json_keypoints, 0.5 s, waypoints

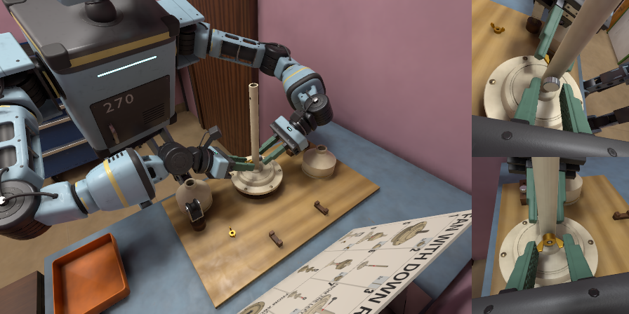R 490 110 107, 30 82 -49, 95 -23 19, 32. L 504 167 106, -29 -83 -47, -96 24 16, 26. Base. Camera 854 -230 575, -58 48 -66, 69 72 -7
{"right": {"points": [454.2, 11.7, 165.2, 465.2, 116.4, 101.8, 515.1, 104.1, 112.1]}, "left": {"points": [538.9, 266.7, 163.1, 482.6, 172.2, 110.1, 526.3, 161.4, 102.6]}, "base": [0.0, 0.0, 0.000]}

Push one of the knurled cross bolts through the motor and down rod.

{"right": {"points": [454.4, 12.1, 164.9, 481.4, 112.5, 104.2, 500.5, 107.8, 108.3]}, "left": {"points": [540.5, 265.9, 164.2, 489.3, 170.3, 110.2, 521.4, 162.3, 104.3]}, "base": [-0.1, 0.2, 0.000]}
